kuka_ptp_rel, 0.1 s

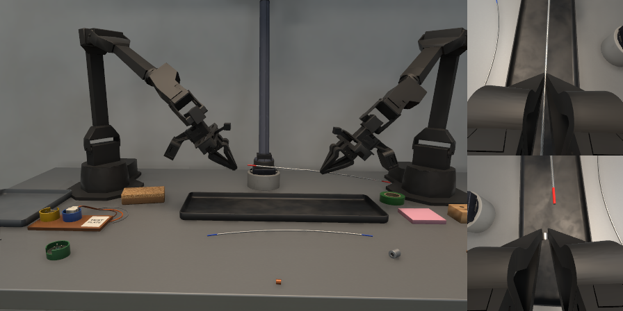R joints 57 -2 123 42 37 119, 206 -91 112, -10 59 -80, 99 1 -11, 7. L joints 50 -8 134 -126 -34 -79, 217 136 106, -4 -66 -75, -100 -1 7, 1. Camera 1037 -62 310, -98 -3 -20, -3 100 1

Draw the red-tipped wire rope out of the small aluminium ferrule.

R: GRIP(0.0)
L: PTP_REL {A1 0.00, A2 0.00, A3 0.00, A4 -0.32, A5 -0.18, A6 0.31}
L: GRIP(0.0)
